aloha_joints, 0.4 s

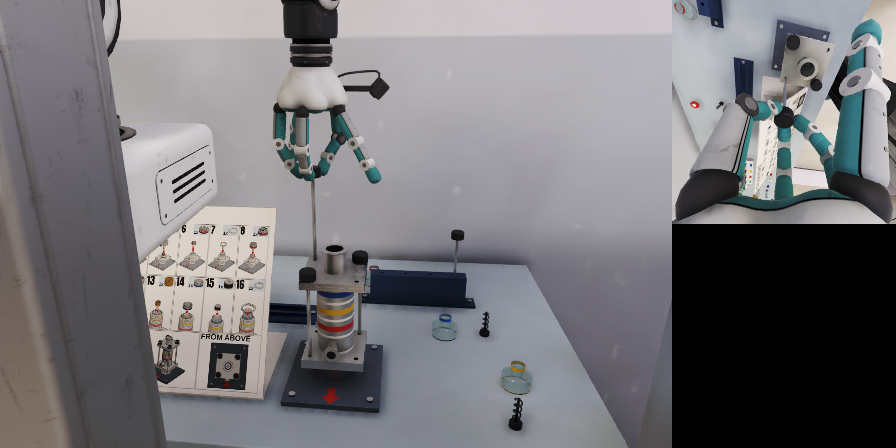R joints 26 12 131 2 37 -165, 414 -167 342, 2 2 -100, -72 69 0, 19, tips 0 -17 146, 100 -32 140, 11 14 146, -10 14 147, -89 -29 145. Torso joints 936. Base. Camera -326 -287 520, 94 11 -34, 11 -99 -1
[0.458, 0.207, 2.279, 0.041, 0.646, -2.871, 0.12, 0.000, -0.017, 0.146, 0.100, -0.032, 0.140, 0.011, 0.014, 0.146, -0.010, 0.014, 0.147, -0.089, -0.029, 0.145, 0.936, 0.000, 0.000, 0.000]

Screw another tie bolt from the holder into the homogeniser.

[0.460, 0.243, 2.281, 0.046, 0.608, -2.877, 0.03, 0.000, -0.003, 0.138, 0.100, -0.032, 0.140, 0.004, 0.004, 0.140, -0.002, 0.003, 0.140, -0.089, -0.029, 0.145, 0.936, 0.000, 0.000, 0.000]
